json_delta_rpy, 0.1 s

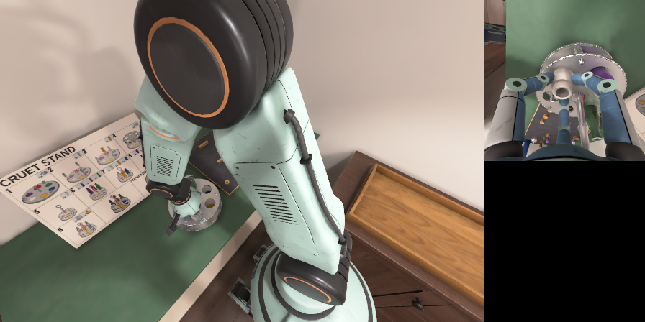R 320 55 883, 3 -11 -99, 100 -8 4, 30, tips 0 -26 147, 19 11 146, -19 10 145. Base. Camera 23 152 1504, 41 -47 -78, -76 -65 0

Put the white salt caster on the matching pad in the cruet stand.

{"arm": {"grip": 0.25, "thumb": {"thumb_x": 0.0, "thumb_y": -3.0, "thumb_z": 0.1}, "index": {"index_x": 2.7, "index_y": 1.3, "index_z": 0.1}, "middle": {"middle_x": -2.2, "middle_y": 1.3, "middle_z": 0.1}}}
